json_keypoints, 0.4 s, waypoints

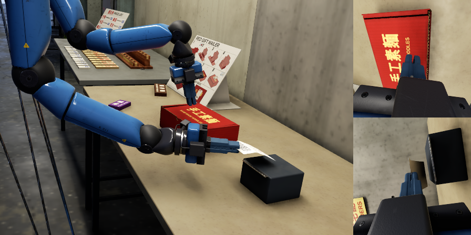R 553 -375 122, 91 -42 1, 2 0 -100, 0. L 561 -58 147, 25 -5 -97, -96 10 -25, 3. Base. Camera 65 -1172 503, 35 88 -32, 93 -35 8
{"right": {"points": [443.5, -325.0, 119.8, 552.4, -374.9, 131.6, 552.8, -374.9, 111.4]}, "left": {"points": [530.6, -52.1, 263.4, 549.5, -56.9, 144.5, 571.9, -59.2, 150.4]}, "base": [0.0, 0.0, 0.000]}

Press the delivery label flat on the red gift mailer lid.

{"right": {"points": [435.3, -218.2, 134.8, 545.8, -263.5, 150.4, 546.7, -263.7, 130.1]}, "left": {"points": [606.2, -35.9, 287.2, 628.8, -40.3, 169.0, 648.1, -39.0, 174.3]}, "base": [-0.2, -0.1, -0.001]}
